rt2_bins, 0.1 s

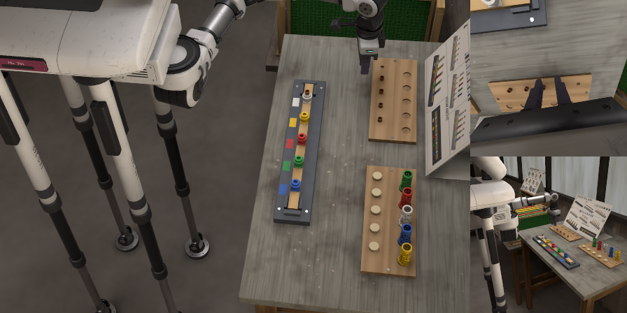R 690 240 975, -1 0 -100, -15 99 0, 24. Base. Camera 683 -1177 2352, -16 60 -78, 98 18 -7

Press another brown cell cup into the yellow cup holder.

0 139 134 120 128 128 126 200 128 128 128
